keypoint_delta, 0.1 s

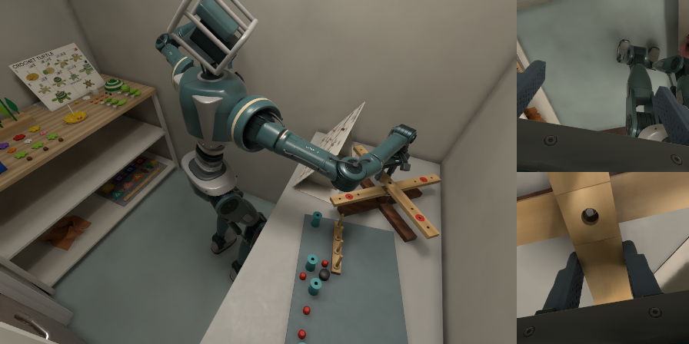R 501 744 708, 0 100 1, -97 0 -26, 39. L -177 514 1283, 0 100 1, 60 1 -80, 110. Base. Camera 865, 0 71 70, 100 0 0

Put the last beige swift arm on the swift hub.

R500503500491501497509501502 L500500500 B500500500
